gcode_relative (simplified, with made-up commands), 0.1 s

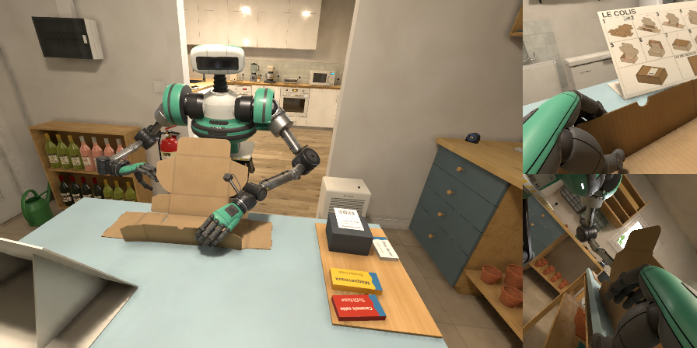R 328 -224 854, 14 71 -69, -14 70 70, 48, tips 15 16 124, 21 76 125, 4 81 125, -12 79 121, -28 85 109. L 606 78 841, 27 -60 -76, -89 14 -43, 24, tips 16 -28 123, 21 -67 125, 4 -69 125, -13 -71 122, -28 -73 109. Base. Camera 1177 303 1341, -90 -8 -43, -11 99 4

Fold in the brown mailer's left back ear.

T1 G91 G1 X0.3 Y0.5 Z0.2 A0.4 B-0.4 C0.4 S41.3
T1 M100 (index) 0.0 -1.1 0.0
T1 M100 (middle) 0.0 -1.6 0.0
T1 M100 (ring) 0.0 -1.5 0.0
T1 M100 (little) 0.0 -1.0 0.1
T2 G91 G1 X0.0 Y0.0 Z0.0 A0.0 B0.0 C0.0 S30.4
